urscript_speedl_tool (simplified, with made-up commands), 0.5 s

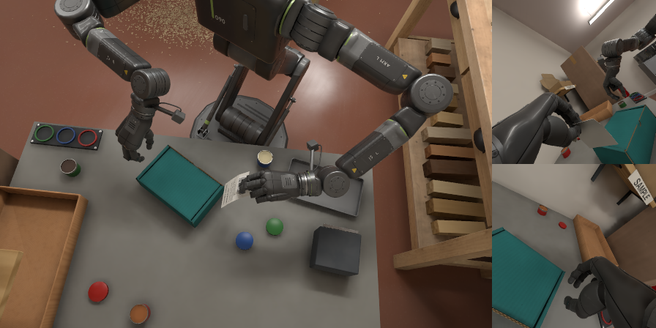R -250 878 393, 0 100 0, -60 0 -80, 23, tips 15 28 125, 24 65 125, 6 65 125, -10 40 66, -21 39 60. L 34 824 271, -78 63 -6, 62 78 10, 0, tips 15 -41 124, 23 -51 125, 6 -51 125, -10 -43 56, -22 -42 51. Base. Camera 1009, 4 92 38, 100 -4 0

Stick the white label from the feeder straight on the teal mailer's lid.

right: speedl(in_tool([0.000, 0.002, 0.001, 0.00, 0.00, 0.00]), a=5)
right: rq_move(195)
right: set_thumb([0.000, 0.000, 0.000])
right: set_index([0.000, 0.000, 0.000])
right: set_middle([0.000, 0.000, 0.000])
right: set_ring([0.000, 0.000, 0.000])
right: set_little([0.000, 0.000, 0.000])
left: speedl(in_tool([0.035, -0.130, 0.167, 0.05, 0.68, 0.58]), a=5)
left: rq_move(255)
left: set_thumb([0.001, -0.008, -0.002])
left: set_index([-0.001, 0.002, -0.001])
left: set_middle([0.000, 0.003, -0.002])
left: set_ring([0.000, 0.000, 0.000])
left: set_little([0.000, 0.000, 0.000])
set_base([0.000, 0.000, 0.000])
